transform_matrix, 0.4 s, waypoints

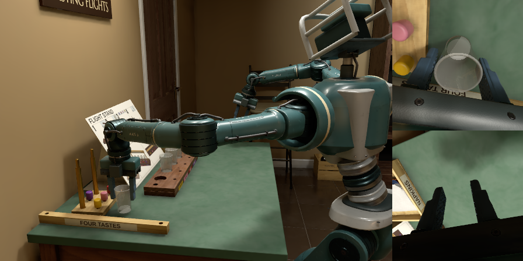R 623 -160 138, 24 18 -95, -78 -54 -30, 35. L 406 595 52, 1 0 -100, -77 -64 -1, 53. Base. Camera -461 1009 488, 75 -62 -25, -64 -77 -3
right matrix: 0.573 -0.783 0.242 0.623 -0.820 -0.543 0.184 -0.160 -0.012 -0.304 -0.953 0.138; gripper: 0.035
left matrix: 0.639 -0.769 0.011 0.406 -0.769 -0.639 -0.003 0.595 0.009 -0.007 -1.000 0.052; gripper: 0.053
base: 0.000 0.000 0.000

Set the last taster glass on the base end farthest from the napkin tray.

left matrix: 0.639 -0.769 0.011 0.406 -0.769 -0.640 -0.003 0.596 0.010 -0.007 -1.000 0.067; gripper: 0.050
